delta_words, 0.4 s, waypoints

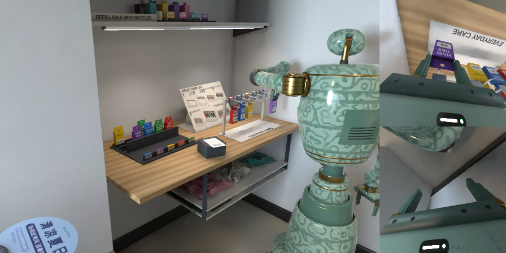R 1052 1032 1513, 0 100 0, -28 0 96, 110. L 571 478 1959, -12 98 12, -72 -1 -69, 54. Base. Camera 1500, 0 33 94, 100 -1 0

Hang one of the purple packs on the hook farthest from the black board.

L left 18 down 15 away 22 cw 1 close 10 B500500500
